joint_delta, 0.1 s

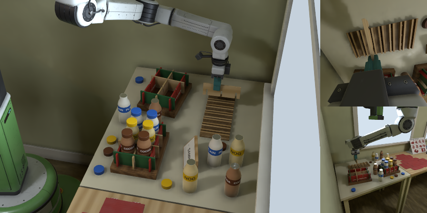R joints -57 68 94 71 -70 -80 -4, 849 150 927, 0 0 -100, -21 -98 0, 5. Torso joints 563. Base. Camera 627 -1355 2029, -1 78 -63, 100 1 0

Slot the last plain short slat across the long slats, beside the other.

R496512490517493481494495 B500500500
